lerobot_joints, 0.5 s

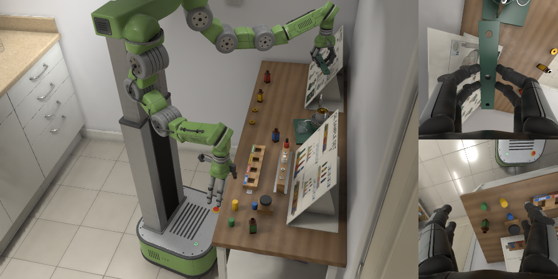R joints 21 -28 72 71 116 152 5, 413 -312 174, 0 -1 -100, 0 100 -1, 126, tips 18 -74 147, 18 74 147, -18 74 147, -18 -74 147. L joints 35 41 31 40 122 145 116, 554 545 250, 0 -1 -100, -87 -49 0, 24, tips 18 20 147, 18 -21 146, -18 -20 146, -18 20 146. Torso joints 809. Base. Camera 891 -1272 1350, -36 66 -66, 90 43 -6
{"right_j1.pos": 20.9, "right_j2.pos": -28.4, "right_j3.pos": 71.8, "right_j4.pos": 71.0, "right_j5.pos": 116.5, "right_j6.pos": 152.2, "right_j7.pos": 5.4, "right_grip.pos": 100, "right_thumb_x.pos": 18.4, "right_thumb_y.pos": -73.9, "right_thumb_z.pos": 146.7, "right_index_x.pos": 18.4, "right_index_y.pos": 73.7, "right_index_z.pos": 146.7, "right_middle_x.pos": -18.4, "right_middle_y.pos": 73.7, "right_middle_z.pos": 146.7, "right_ring_x.pos": -18.4, "right_ring_y.pos": -73.7, "right_ring_z.pos": 146.7, "left_j1.pos": 35.5, "left_j2.pos": 40.6, "left_j3.pos": 31.1, "left_j4.pos": 40.2, "left_j5.pos": 122.2, "left_j6.pos": 145.1, "left_j7.pos": 115.8, "left_grip.pos": 19, "left_thumb_x.pos": 18.4, "left_thumb_y.pos": 19.7, "left_thumb_z.pos": 146.6, "left_index_x.pos": 18.4, "left_index_y.pos": -20.7, "left_index_z.pos": 146.4, "left_middle_x.pos": -18.4, "left_middle_y.pos": -20.5, "left_middle_z.pos": 146.1, "left_ring_x.pos": -18.4, "left_ring_y.pos": 20.1, "left_ring_z.pos": 146.1, "t1.pos": 809.3, "forward.pos": 0.0, "left.pos": 0.0, "turn_left.pos": 0.0}

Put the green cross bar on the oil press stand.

{"right_j1.pos": 19.8, "right_j2.pos": -29.8, "right_j3.pos": 72.6, "right_j4.pos": 72.0, "right_j5.pos": 115.7, "right_j6.pos": 152.7, "right_j7.pos": 6.0, "right_grip.pos": 100, "right_thumb_x.pos": 18.4, "right_thumb_y.pos": -73.8, "right_thumb_z.pos": 146.7, "right_index_x.pos": 18.4, "right_index_y.pos": 73.6, "right_index_z.pos": 146.7, "right_middle_x.pos": -18.4, "right_middle_y.pos": 73.6, "right_middle_z.pos": 146.7, "right_ring_x.pos": -18.4, "right_ring_y.pos": -73.6, "right_ring_z.pos": 146.7, "left_j1.pos": 36.3, "left_j2.pos": 41.6, "left_j3.pos": 29.9, "left_j4.pos": 39.8, "left_j5.pos": 123.3, "left_j6.pos": 144.2, "left_j7.pos": 115.8, "left_grip.pos": 8, "left_thumb_x.pos": 18.4, "left_thumb_y.pos": 5.5, "left_thumb_z.pos": 141.6, "left_index_x.pos": 18.4, "left_index_y.pos": 0.0, "left_index_z.pos": 138.7, "left_middle_x.pos": -18.4, "left_middle_y.pos": -1.6, "left_middle_z.pos": 139.0, "left_ring_x.pos": -18.4, "left_ring_y.pos": 1.3, "left_ring_z.pos": 139.1, "t1.pos": 809.4, "forward.pos": 0.8, "left.pos": -110.9, "turn_left.pos": -6.7}
